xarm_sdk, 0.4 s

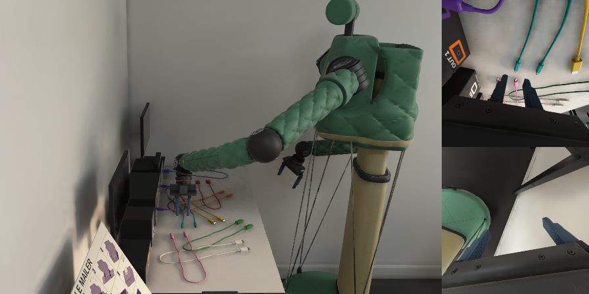R 246 -225 -5, 33 -15 -93, 68 -65 35, 110. L 709 416 62, -7 43 -90, -98 -17 0, 33. Base. Camera 414 2043 889, 9 -95 -31, -99 -10 4
right.set_servo_cartesian([246.1, -224.7, -4.6, 159.7, -6.2, 48.5])
right.set_gripper_position(850)
left.set_servo_cartesian([709.3, 415.8, 61.7, -179.9, 26.2, -80.0])
left.set_gripper_position(253)
base.move(0.0, 0.0, 0.0)

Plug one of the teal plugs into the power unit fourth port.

right.set_servo_cartesian([246.2, -224.9, -4.7, 159.7, -6.3, 48.5])
left.set_servo_cartesian([710.3, 412.5, 61.8, -179.9, 26.2, -80.0])
